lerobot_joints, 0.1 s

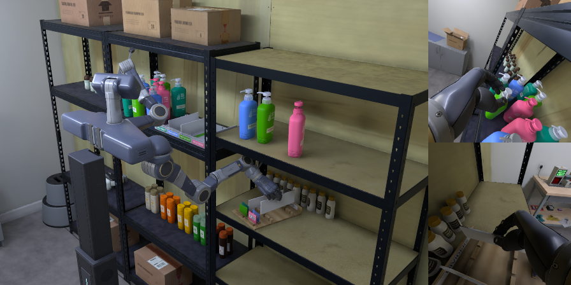R joints -3 51 6 45 -51 -77 116, 691 -354 112, 52 -16 -84, -25 -97 4, 0, tips 15 40 125, 24 53 126, 7 55 125, -10 40 59, -21 40 53. L joints -5 103 44 84 -73 -74 50, 501 551 607, 83 28 -48, 32 -95 1, 12, tips 15 -33 124, 24 -61 126, 6 -60 125, -9 -40 65, -21 -39 59. Torso joints 832. Base. Camera -836 -1480 1139, 65 67 -37, 72 -70 0
{"right_j1.pos": -2.6, "right_j2.pos": 50.8, "right_j3.pos": 6.0, "right_j4.pos": 45.1, "right_j5.pos": -50.9, "right_j6.pos": -77.3, "right_j7.pos": 116.3, "right_grip.pos": 0, "right_thumb_x.pos": 14.9, "right_thumb_y.pos": 40.1, "right_thumb_z.pos": 124.6, "right_index_x.pos": 24.0, "right_index_y.pos": 53.5, "right_index_z.pos": 125.8, "right_middle_x.pos": 7.1, "right_middle_y.pos": 54.7, "right_middle_z.pos": 124.9, "right_ring_x.pos": -9.6, "right_ring_y.pos": 40.0, "right_ring_z.pos": 58.6, "right_little_x.pos": -21.4, "right_little_y.pos": 40.5, "right_little_z.pos": 53.0, "left_j1.pos": -4.8, "left_j2.pos": 102.8, "left_j3.pos": 43.9, "left_j4.pos": 84.4, "left_j5.pos": -72.6, "left_j6.pos": -74.4, "left_j7.pos": 50.0, "left_grip.pos": 13, "left_thumb_x.pos": 15.0, "left_thumb_y.pos": -33.3, "left_thumb_z.pos": 124.2, "left_index_x.pos": 24.0, "left_index_y.pos": -60.8, "left_index_z.pos": 125.6, "left_middle_x.pos": 6.5, "left_middle_y.pos": -60.3, "left_middle_z.pos": 125.4, "left_ring_x.pos": -9.5, "left_ring_y.pos": -40.3, "left_ring_z.pos": 65.4, "left_little_x.pos": -21.1, "left_little_y.pos": -39.3, "left_little_z.pos": 59.5, "t1.pos": 832.2, "forward.pos": 0.0, "left.pos": 0.0, "turn_left.pos": 0.0}

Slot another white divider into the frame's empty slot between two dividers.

{"right_j1.pos": 0.3, "right_j2.pos": 48.8, "right_j3.pos": 3.6, "right_j4.pos": 46.7, "right_j5.pos": -55.4, "right_j6.pos": -75.9, "right_j7.pos": 117.1, "right_grip.pos": 0, "right_thumb_x.pos": 16.9, "right_thumb_y.pos": 57.9, "right_thumb_z.pos": 117.8, "right_index_x.pos": 21.5, "right_index_y.pos": 44.4, "right_index_z.pos": 121.9, "right_middle_x.pos": 6.2, "right_middle_y.pos": 48.5, "right_middle_z.pos": 121.7, "right_ring_x.pos": -9.6, "right_ring_y.pos": 40.5, "right_ring_z.pos": 57.4, "right_little_x.pos": -21.3, "right_little_y.pos": 40.7, "right_little_z.pos": 52.3, "left_j1.pos": -4.8, "left_j2.pos": 102.8, "left_j3.pos": 43.9, "left_j4.pos": 84.4, "left_j5.pos": -72.6, "left_j6.pos": -74.4, "left_j7.pos": 50.0, "left_grip.pos": 13, "left_thumb_x.pos": 15.0, "left_thumb_y.pos": -33.5, "left_thumb_z.pos": 124.2, "left_index_x.pos": 24.0, "left_index_y.pos": -60.8, "left_index_z.pos": 125.6, "left_middle_x.pos": 6.5, "left_middle_y.pos": -59.9, "left_middle_z.pos": 124.8, "left_ring_x.pos": -9.5, "left_ring_y.pos": -40.4, "left_ring_z.pos": 65.3, "left_little_x.pos": -20.9, "left_little_y.pos": -39.2, "left_little_z.pos": 59.0, "t1.pos": 832.2, "forward.pos": 0.0, "left.pos": -0.2, "turn_left.pos": 0.0}
